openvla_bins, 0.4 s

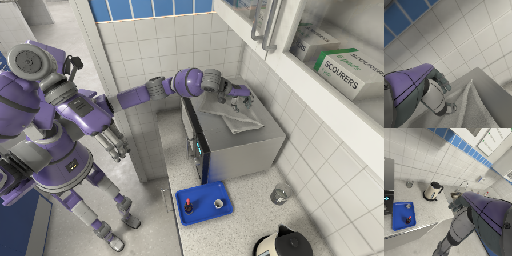R -216 34 518, 0 68 73, 86 37 -35, 96, tips 15 -12 123, 21 106 124, 4 106 125, -13 107 122. L 222 -89 883, 26 60 76, -92 40 0, 33, tips 15 -23 125, 21 -70 125, 4 -71 125, -12 -71 122. Camera 1857, 0 -68 -73

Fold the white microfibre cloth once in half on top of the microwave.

128 128 128 128 128 128 255 128 128 128 128 128 128 128 128 128 128 128 128 64 102 151 116 103 132 86 128 128 128 128 128 128 128 128 128 128 128 128
